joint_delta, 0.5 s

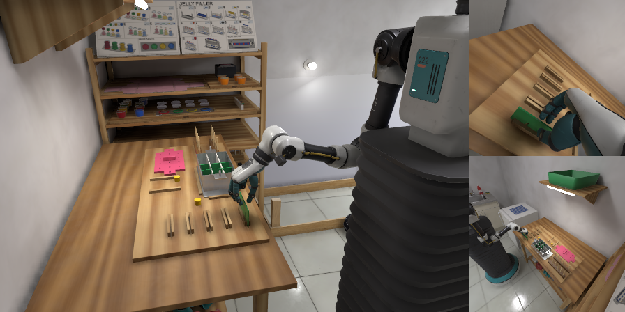R joints -4 7 111 4 -70 6, 423 -268 85, 0 0 -100, 100 -5 0, 14, tips 15 32 124, 24 61 126, 6 61 126, -10 40 66, -22 39 60. Torso joints 455. Base. Camera 674 605 630, -22 -89 -39, -97 25 -2

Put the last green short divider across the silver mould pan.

R499500487501513499486t500509500i500490500m500490500r500500499l500500499 B500500500
